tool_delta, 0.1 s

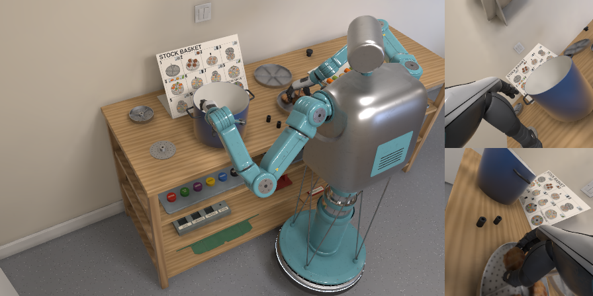R 392 1213 1551, 1 100 0, -96 0 28, 46, tips 16 13 124, 22 74 125, 4 74 125. L -15 1035 1190, -11 94 32, 32 34 -88, 96, tips 15 12 123, 21 -106 124, 4 -106 125. Base. Camera 2128, 2 70 71, 100 -3 0

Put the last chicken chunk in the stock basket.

R500500502500500500485t501510499i500494499m500496499 L500500500 B500500500
